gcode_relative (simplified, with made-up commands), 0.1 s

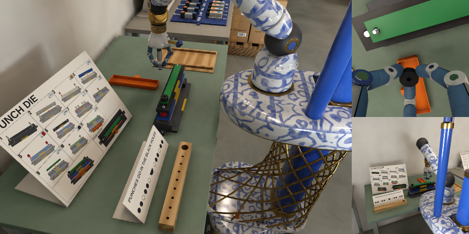R 494 -100 949, 1 0 -100, 72 69 0, 21, tips 0 -20 146, 15 8 146, -17 9 146. Base. Camera 233 854 1530, 15 -73 -66, -98 -20 0

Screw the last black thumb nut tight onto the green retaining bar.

G91 G1 X-9.4 Y-3.2 Z5.1 A0.0 B0.0 C8.0 S6.6
